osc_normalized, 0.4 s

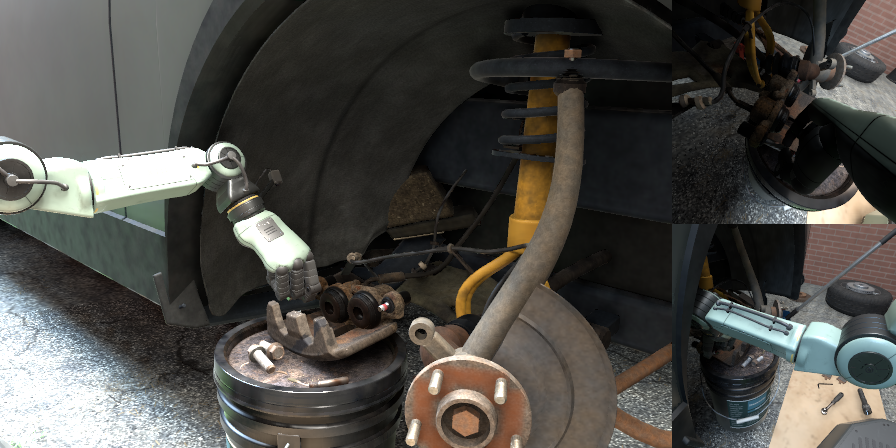R 703 -149 416, 26 9 -96, -2 -100 -10, 0, tips 22 47 128, 24 70 131, 8 54 76, -13 52 67. Camera -7 -1012 833, 66 71 -25, 73 -68 1

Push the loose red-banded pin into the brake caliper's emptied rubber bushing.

[0.002, -0.021, 0.007, 0.000, 0.000, 0.001, 1.00, 0.000, 0.000, 0.000, 0.000, 0.000, 0.000, 0.000, 0.000, 0.000, 0.000, 0.000, 0.000]
